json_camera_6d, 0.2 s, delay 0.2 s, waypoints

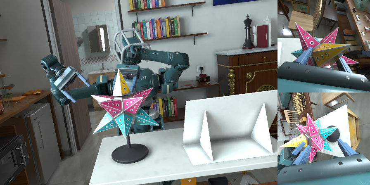R -264 1 1044, 73 68 -9, -68 73 7, 89. L -71 -16 1031, -21 87 -44, -96 -10 26, 75. Base. Camera 512, -12 -97 -21
{"right": {"position": [-0.264, 0.001, 1.044], "rotation": [-0.117, -0.007, -0.993, -0.677, 0.733, 0.074], "gripper": 0.089}, "left": {"position": [-0.071, -0.016, 1.031], "rotation": [-0.188, -0.477, -0.859, -0.960, -0.097, 0.263], "gripper": 0.075}, "base": [0.000, 0.000, 0.000]}

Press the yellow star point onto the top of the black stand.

{"right": {"position": [-0.263, 0.001, 1.044], "rotation": [-0.107, -0.015, -0.994, -0.680, 0.731, 0.062], "gripper": 0.089}, "left": {"position": [-0.069, 0.002, 1.035], "rotation": [-0.183, -0.476, -0.860, -0.962, -0.096, 0.257], "gripper": 0.065}, "base": [0.000, 0.000, 0.000]}
